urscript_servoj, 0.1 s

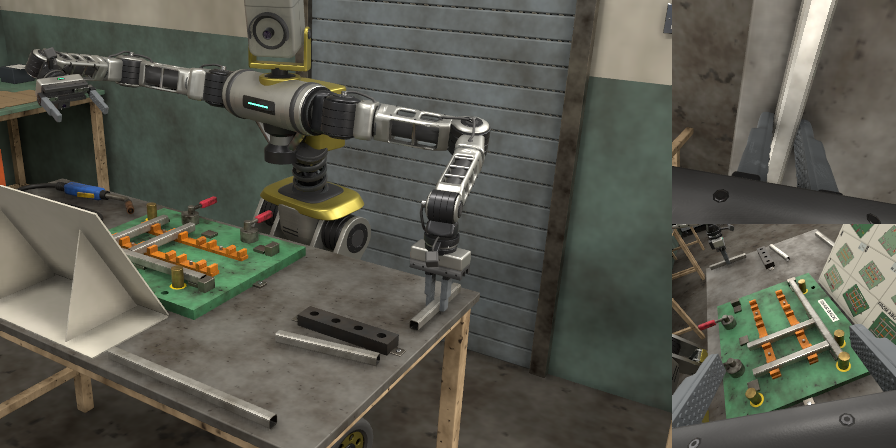R joints 101 73 -90 86 -25 82 -74, 437 -270 304, 2 91 -42, 100 -2 0, 110. L joints 98 120 -110 98 -96 78 -10, 171 608 18, -1 0 -100, 19 -98 0, 20. Torso joints 363. Base. Camera 1321 1393 726, -68 -63 -36, -69 73 2
servoj([1.7687, 1.2797, -1.5762, 1.4978, -0.4345, 1.4356, -1.2931]) # right
rq_move(0) # right
servoj([1.7019, 2.1017, -1.9191, 1.7113, -1.6719, 1.3536, -0.1754]) # left
rq_move(209) # left
set_torso([0.363])
set_base([0.000, 0.000, 0.0000])

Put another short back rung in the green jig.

servoj([1.7685, 1.2794, -1.5762, 1.4969, -0.4343, 1.4360, -1.2934]) # right
servoj([1.6876, 2.1121, -1.8003, 1.7577, -1.6549, 1.4596, -0.1506]) # left
rq_move(255) # left
set_base([0.000, 0.000, -0.0001])
